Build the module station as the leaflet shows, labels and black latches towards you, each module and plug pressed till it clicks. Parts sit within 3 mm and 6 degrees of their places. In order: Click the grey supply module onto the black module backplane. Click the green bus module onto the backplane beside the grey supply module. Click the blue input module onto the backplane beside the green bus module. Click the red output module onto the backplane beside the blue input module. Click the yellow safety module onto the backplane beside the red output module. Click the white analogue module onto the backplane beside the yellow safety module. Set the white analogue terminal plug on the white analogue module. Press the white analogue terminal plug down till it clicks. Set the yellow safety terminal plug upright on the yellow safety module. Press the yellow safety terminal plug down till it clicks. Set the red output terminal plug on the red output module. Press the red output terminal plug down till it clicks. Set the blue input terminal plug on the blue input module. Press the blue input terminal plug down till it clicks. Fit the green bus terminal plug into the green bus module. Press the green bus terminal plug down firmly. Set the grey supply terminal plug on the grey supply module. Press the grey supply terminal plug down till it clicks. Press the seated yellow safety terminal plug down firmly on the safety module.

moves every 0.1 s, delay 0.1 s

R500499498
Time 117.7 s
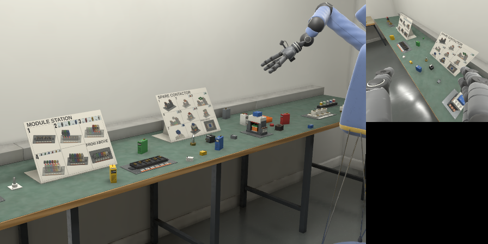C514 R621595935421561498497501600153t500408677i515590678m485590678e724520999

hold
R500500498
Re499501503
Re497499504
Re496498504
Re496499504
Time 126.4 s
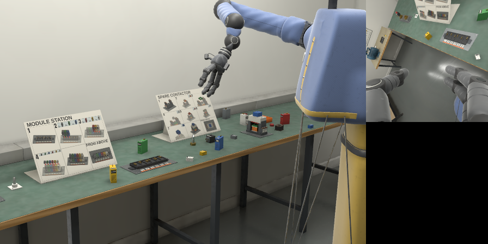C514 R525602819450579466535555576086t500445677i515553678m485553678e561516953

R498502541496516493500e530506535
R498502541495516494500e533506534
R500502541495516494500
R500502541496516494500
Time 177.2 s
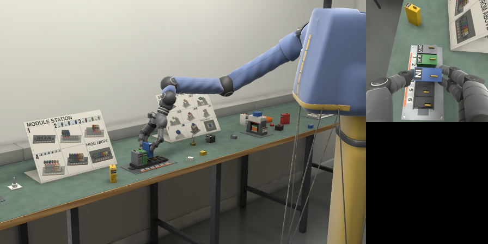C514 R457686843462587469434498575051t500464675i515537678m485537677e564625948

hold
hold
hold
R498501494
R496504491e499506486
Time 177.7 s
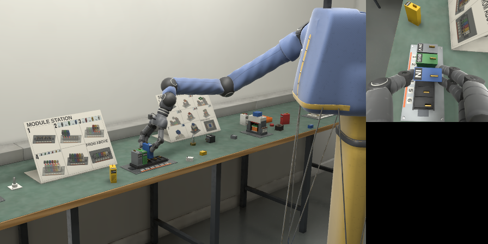C514 R456686842462587469434498575051t500464675i515537678m485537677e564625948

R497508492e503511486
R500510497e506512491
R501509499
R502510499
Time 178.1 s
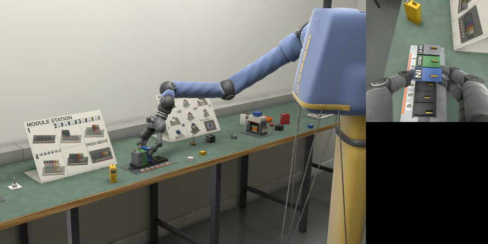C514 R456691841462587469434498575051t500464675i515537678m485537677e566629944

R501511499500500500500
R501513499
R501518499
R501523499t500544481i500464489m500465489
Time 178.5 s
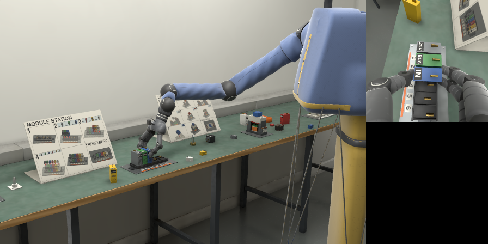C514 R455692841461587468434498575051t500464675i515537677m485537677e567630943

R502522499
hold
hold
R501517500
R501511500
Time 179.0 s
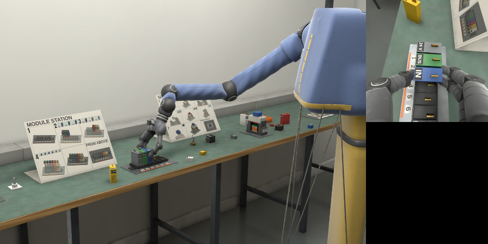C514 R455692841461587468434498576051t500465675i515538677m485538677e567631943

R501506499
R501502499t500534488i500472493m500473493
R502501499t500512497i500490498m500490498
Rt500499500i500501500m500501500
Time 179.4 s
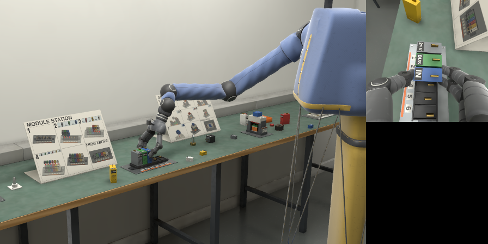C514 R455692841462587469434498575051t500464675i515538678m485538677e567631943

R501501499t500498500i500502500m500502500
Rt500497500i500503500m500503500
Rt500497500i500503500m500503500
Rt500489500i500509500m500510500
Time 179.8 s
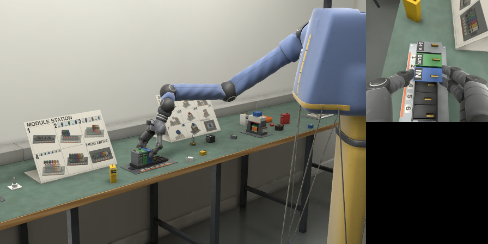C514 R455693841462587469434498575058t500461675i515541678m485541677e567631943

R502498500t500490501i500507501m500508501
Rt500492501m500505501
Ri500502500
hold
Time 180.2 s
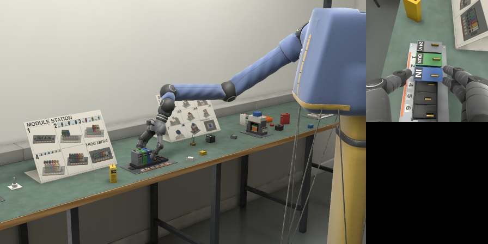C514 R456693841462587469434498575076t500451676i515548678m485549678e567631943

hold
R501485499
R501470500t500496500i500504500m500504500e491488502
R501462505501499501500t500495500i500505500m500505500e490484507
R502460512503498503500e493484513
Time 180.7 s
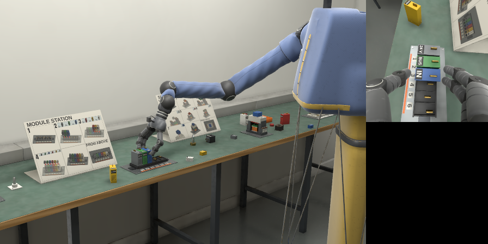C514 R456685841462587469434498575079t500449676i515550678m485550678e565627945

R504463526506497507500
R506468539509495511500
R508476547511494511500
R509480549512493510500
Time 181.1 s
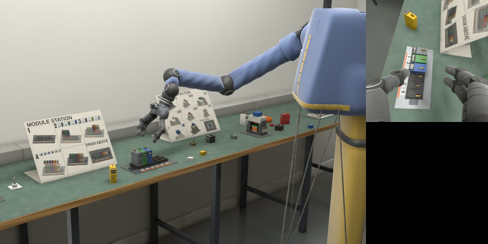C514 R458669858451584477431479569085t500446676i515553678m485553678e568622960

R510484549513492509500e516485544
R511486550513492508500e517484543
R512487550513492506500e518485541
R513488550513492505500e518484539
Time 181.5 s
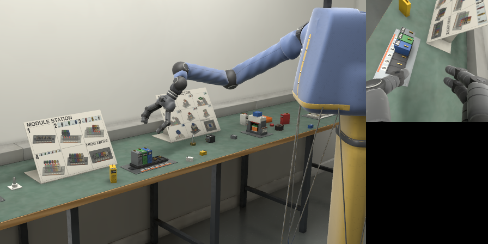C514 R462662881443581486427458554085t500446676i515553678m485553678e575615978

R514488551513492504500e519482537
R515489551514491503500e520482536
R516491550514491502500e520481534
R518492549514491501500
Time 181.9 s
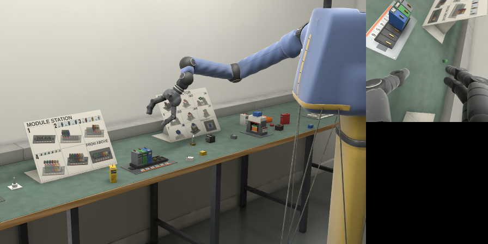C514 R468658901440580494424446536085t500446676i515553678m485553678e584607995

R519492549514490500500
R520492549515490499500
R522492548515490499500
R523493547515490498500
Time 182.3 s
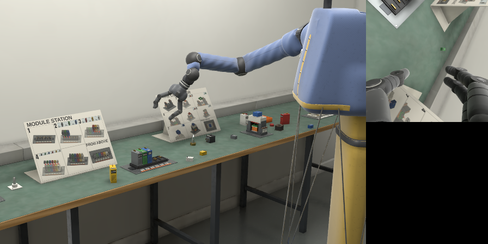C514 R477655927440580503420440508085t500446676i515553678m485553678e595599999

R524494547515490497500e527478529
R525494546515490497500
R526495545515489497500
R527495544514489496500
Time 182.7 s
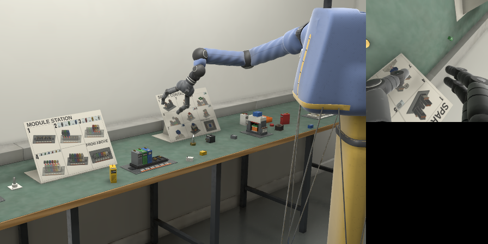C514 R488653948442581512419444481085t500446676i515553678m485553678e608590999

R528495543514489496500
R528496542515489496500
R529496540515489495500
R530496539514489494500
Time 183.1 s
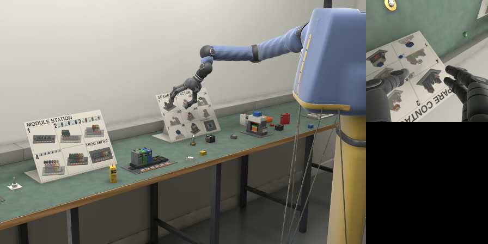C514 R499652965444581518421454459085t500446676i515553678m485553678e622582999

R530496537513489494500
R530496536513489494500
R531497534514489494500
R532498533513489493500
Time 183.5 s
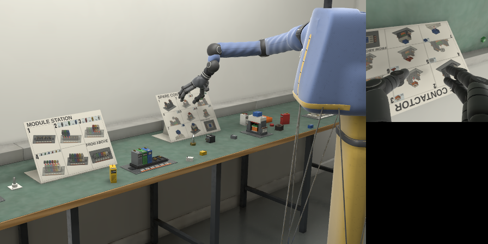C514 R512651982447581525427472438085t500446676i515553678m485553678e636573999

R532497532513489493500
R532497531513488493500
R532498529512488492500
R533498528512489492500
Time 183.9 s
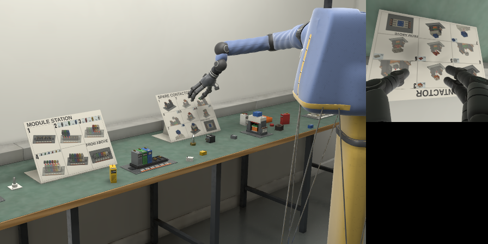C514 R528650998451581533439496420085t500446676i515553678m485553678e651564999

R533498528512489492500
R533499526512488491500
R533499524511488491500
R533499524511489491500
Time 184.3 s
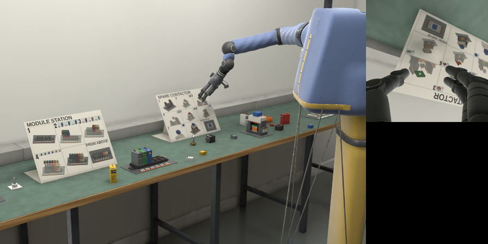C514 R543651999455581539456518412085t500446676i515553678m485553678e664554999

R534499523511489491500
R534499522511488490500
R534499521510488490500
R535500520510488490500
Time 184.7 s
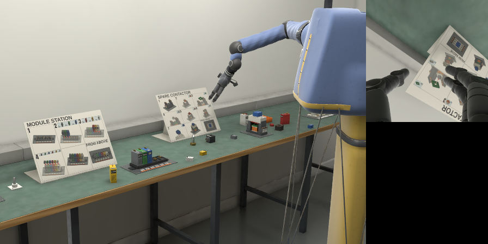C514 R556651999459580544474536410085t500446676i515553678m485553678e676543999

R535499519510488490500e529477498
R534500518509488489500e527479497
R534500518509488489500
R535501517509488489500
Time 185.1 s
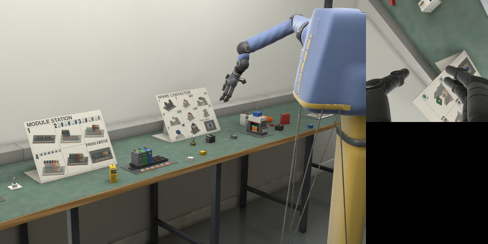C514 R573651999464580549501552415085t500446676i515553678m485553678e687533999

R534501515509488489500
R533500514508489489500
R531500512507490490500
R527500509506491491500
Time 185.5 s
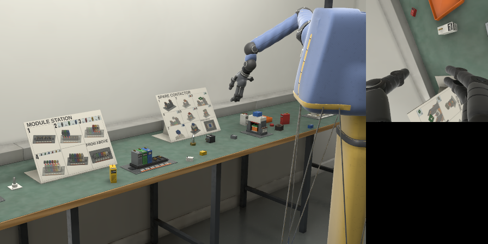C514 R587652999468579552524560424085t500446676i515553678m485553678e695523999

R519500506504493493500
R512500503502496496500
R506499501501498498500
hold
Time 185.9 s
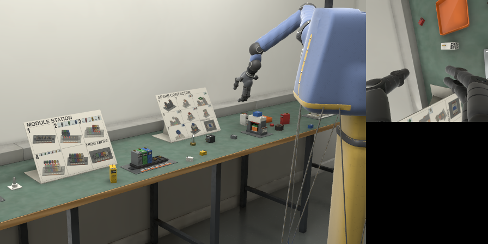C514 R593653999470579553534561429085t500446676i515553678m485553678e698519999

hold
hold
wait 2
R500498497
hold
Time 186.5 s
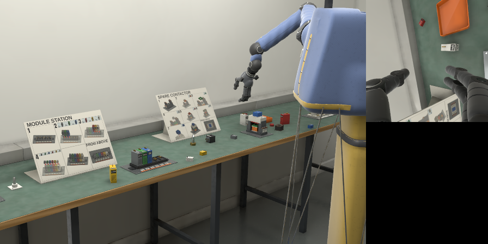C514 R593653999470579553535561429085t500446676i515553678m485553678e698520999

hold
hold
R511493500503496498500
R522489502506492495500
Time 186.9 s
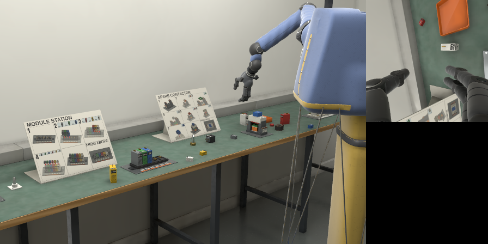C514 R596651999470578555539562432085t500446676i515553678m485553678e699518999

R529489503507489493500
R532493504507488491500e521478489
R532496504507487489500e519479489
R531498504507487488500e516481490
